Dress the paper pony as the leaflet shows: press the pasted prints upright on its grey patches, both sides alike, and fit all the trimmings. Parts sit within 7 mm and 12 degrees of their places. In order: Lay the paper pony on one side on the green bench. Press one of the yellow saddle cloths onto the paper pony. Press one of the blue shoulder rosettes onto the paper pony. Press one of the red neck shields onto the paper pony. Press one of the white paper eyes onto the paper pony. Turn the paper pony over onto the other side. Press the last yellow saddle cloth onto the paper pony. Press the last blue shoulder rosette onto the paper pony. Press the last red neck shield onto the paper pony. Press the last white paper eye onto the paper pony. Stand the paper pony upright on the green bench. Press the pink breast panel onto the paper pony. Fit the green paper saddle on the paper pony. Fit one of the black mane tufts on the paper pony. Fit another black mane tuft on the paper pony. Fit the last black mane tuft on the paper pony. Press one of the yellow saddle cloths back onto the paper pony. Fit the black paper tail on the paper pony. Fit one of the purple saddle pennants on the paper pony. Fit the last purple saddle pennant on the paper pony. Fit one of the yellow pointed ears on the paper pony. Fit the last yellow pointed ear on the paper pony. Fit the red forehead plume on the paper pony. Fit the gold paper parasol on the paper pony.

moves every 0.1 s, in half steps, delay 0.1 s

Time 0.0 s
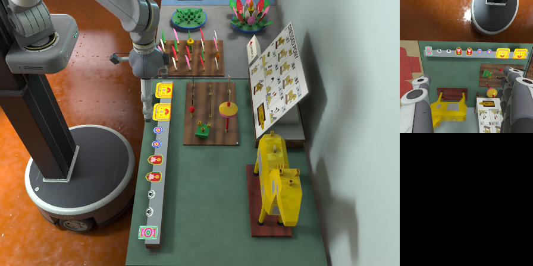C551 R454705462500600500505500600152t500408676i530590678m500590678r470590678e375610514

hold
B500500502
B501500507
B502500513
B502500520
R502500502 B503500527
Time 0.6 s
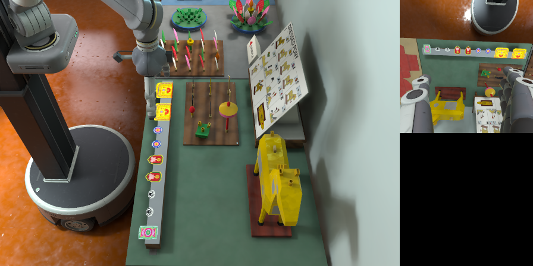C551 R457705465500600500502500600152t500408676i530590678m500590678r470590678e376610515

B504500533
B504500539
B505500545
B506500551
R500500502 B506500556
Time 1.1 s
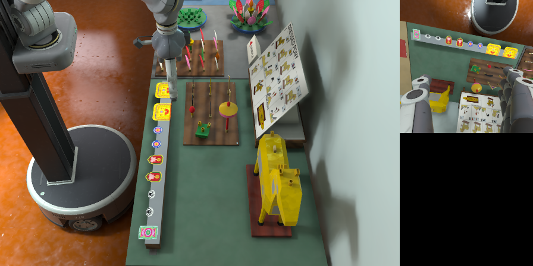C551 R470705486500600500487500599152t500408676i530590678m500590678r470590678e382610522

B506500561
B507501565
B508501569
R502500502 B508501572
B509501575
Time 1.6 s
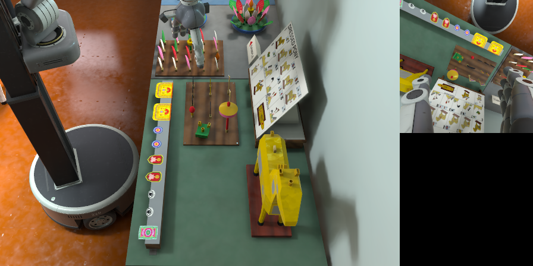C551 R486705524500600500463500593152t500408676i530590678m500590678r470590678e391609537

B509501578
B509501580
B509501582
B509501583
B509501583
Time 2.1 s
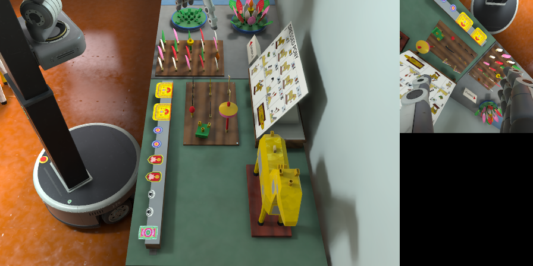C551 R491705575500600500437500578152t500408676i530590678m500590678r470590678e396610558

B510501583
B510501583
B509501582
B508501581
B508501578
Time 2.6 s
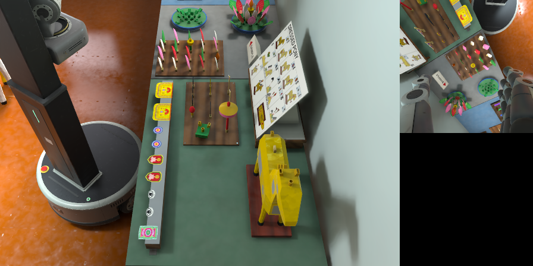C551 R480705627500600500416500554152t500408676i530590678m500590678r470590678e395610581

B509501575
B508501572
B507501569
B507501565
B507501560
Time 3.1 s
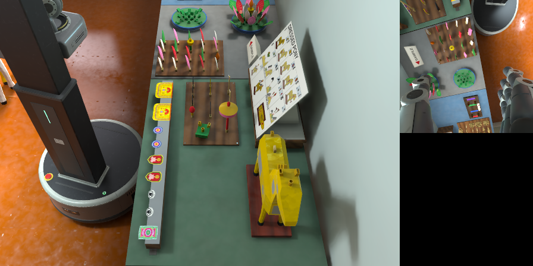C551 R457705667500600500404500528152t500408676i530590678m500590678r470590678e388610600

B506501555
B505501550
B505501545
R502500498 B504501539
B504501532
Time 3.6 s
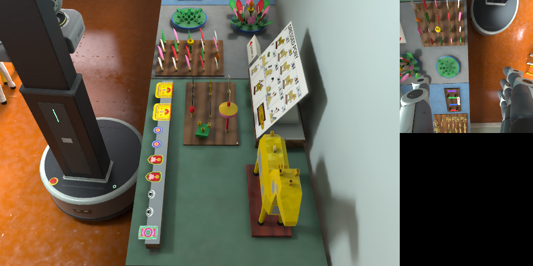C551 R434705691500600500400500509152t500408676i530590678m500590678r470590678e380610613

B503501526
R500498498 B502500520
B501500514
R502500498 B500500507
B498500502
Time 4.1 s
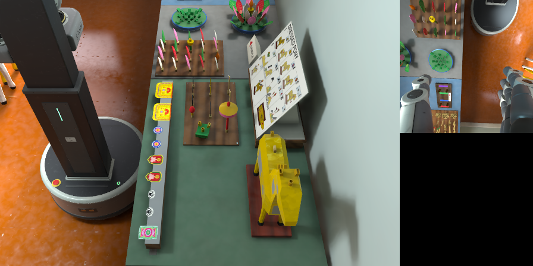C551 R424705699500600500400500501152t500408676i530590678m500590678r470590678e375609617

B494500501
R500498498 B489500501
B482500502
B476500504
B471500505
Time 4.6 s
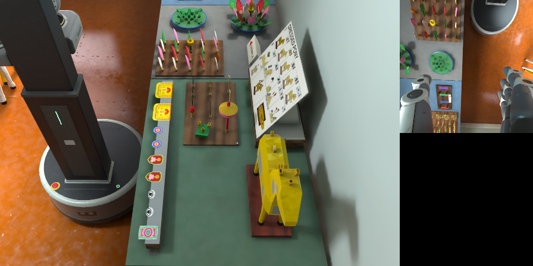C551 R425705693500600500400500502152t500408676i530590678m500590678r470590678e375610613

B466500506
B460500506
B455500506
B451500506
B446500506
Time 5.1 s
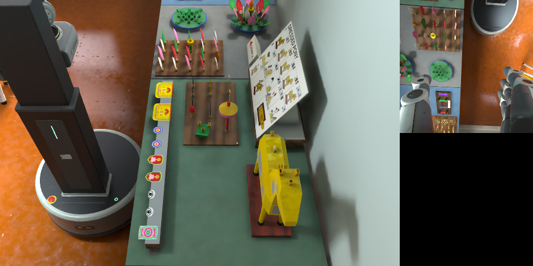C551 R423705672500600500400500500152t500408676i530590678m500590678r470590678e374610593

B442499506
B439499506
B436499505
B434499504
B431499504
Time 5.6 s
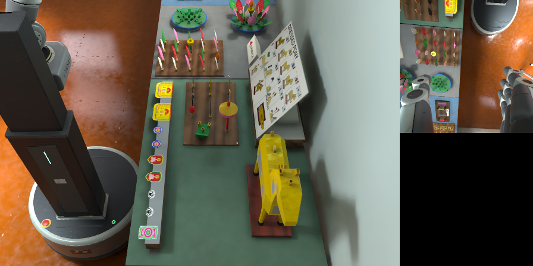C551 R421705640500600500400500499152t500408676i530590678m500590678r470590678e374610561

B429499504
B428499504
B428499503
B427499503
B427500503
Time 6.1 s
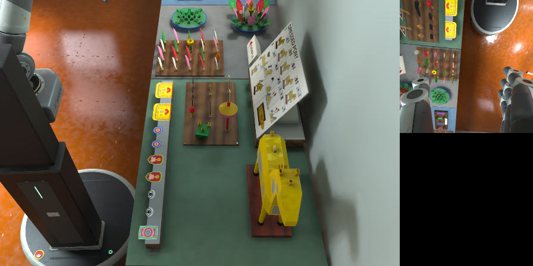C551 R419705603500600500400500497152t500408676i530590678m500590678r470590678e373610523

B428500503
B429499504
B431499505
B433500503
B436500502
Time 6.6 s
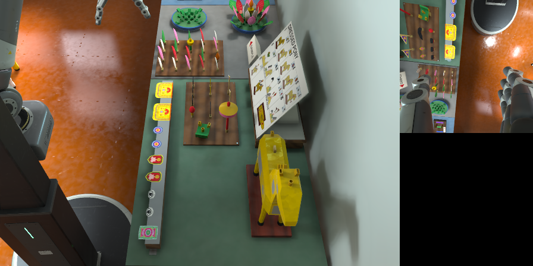C551 R418705565500600500400500495152t500408676i530590678m500590678r470590678e374610484

B438500504
B442500504
B446500504
B450500503
B454500503
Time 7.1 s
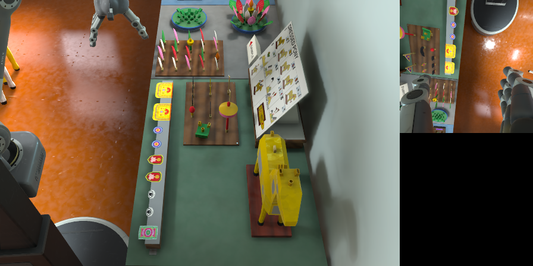C551 R419705533500600500400500494152t500408676i530590678m500590678r470590678e375609451

B460500503
B465500503
B470500502
B475500501
B481500501
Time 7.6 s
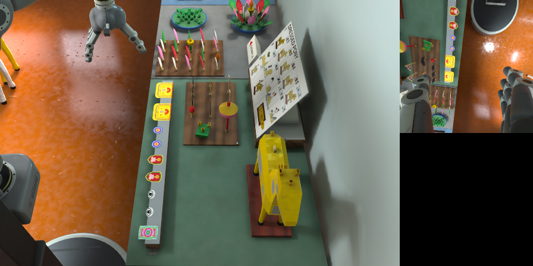C551 R419705514500600500400500493152t500408676i530590678m500590678r470590678e376609430

B487500501
B493500500
B498500498
B500500492
B500500484
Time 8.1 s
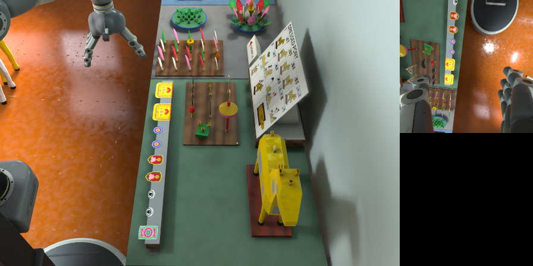C551 R419705509500600500400500493152t500408676i530590678m500590678r470590678e376609424

B500500475
R502500498 B500500466
B500500458
R502500498 B500500451
B499500444
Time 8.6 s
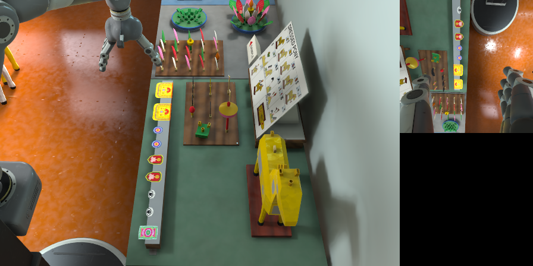C551 R436705499500600500400500505152t500408676i530590678m500590678r470590678e382610421

B499500438
B500500433
R502500500 B500500428
B499500424
B499500421
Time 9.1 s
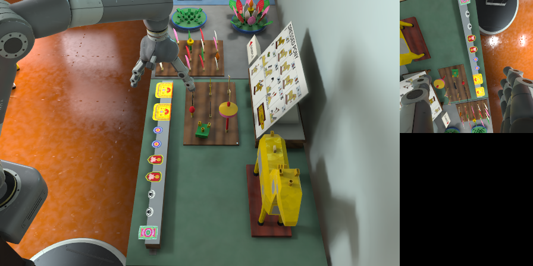C551 R466705472500600500405500530152t500408676i530590678m500590678r470590678e393610410

B499500419
B499500419
B499500419
B500500421
B500500423
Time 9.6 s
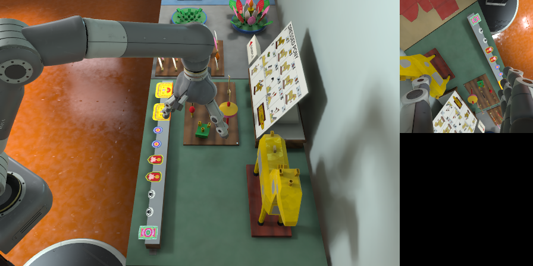C551 R491705430500600500418500558152t500408676i530590678m500590678r470590678e403610394

B499500425
B499500429
B500500434
B500500440
B499500447
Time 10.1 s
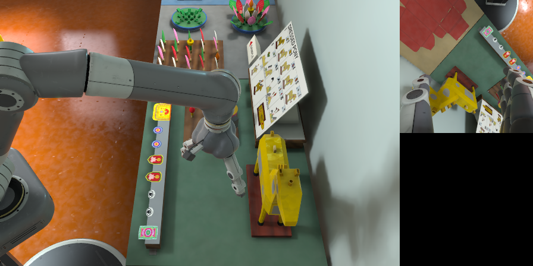C551 R502705389500600500437500578152t500408676i530590678m500590678r470590678e408610377

R498500502 B499500454
B500500461
B500500469
B500500478
R500498502 B500500487
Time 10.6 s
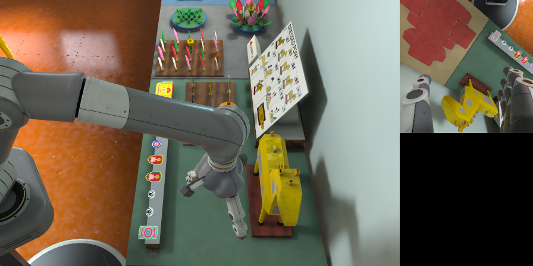C551 R503705365500600500450500586152t500408676i530590678m500590678r470590678e408610366

R500498504
hold
hold
hold
hold
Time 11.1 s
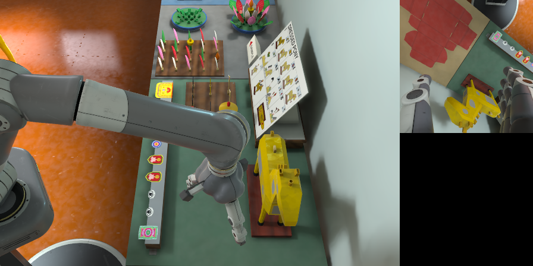C551 R503705363500600500451500587152t500408676i530590678m500590678r470590678e408610365

R500506500
R500518500e500518500
R500530500e500534500
R500530500e498536500
R500518500e498520500
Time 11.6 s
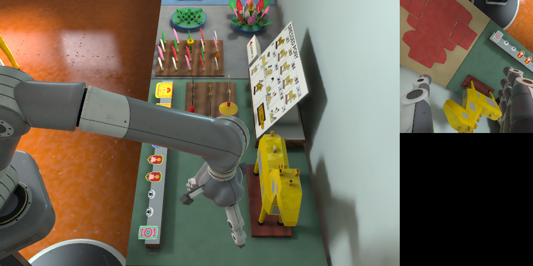C551 R503710363500600500451500587152t500408676i530590678m500590678r470590678e408613365

hold
hold
R489500512498508496500t500504500i500496500m500496500r500496500
R477500525496518492500t500512500i500488500m500488500r500488500
R468496539497526488500
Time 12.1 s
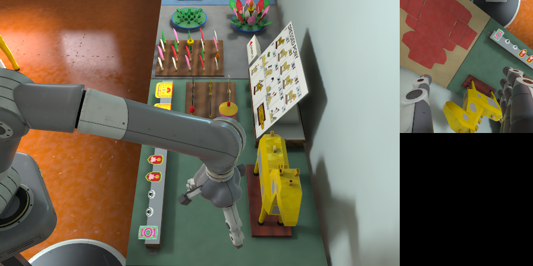C551 R502711365502600499455502589152t500410676i530587679m500587679r470587679e407615366

R466498544497530484500t500504501i500501500m500501500r500501500
R468502545497530482500t500509502i500497501m500497501r500497501
R470502543497528480500t500500499i500497499m500497499r500497499
R474502541499528478500t500501498i500497499m500497499r500497499
R478504541501528478500t500499498i500502499m500502499r500502499
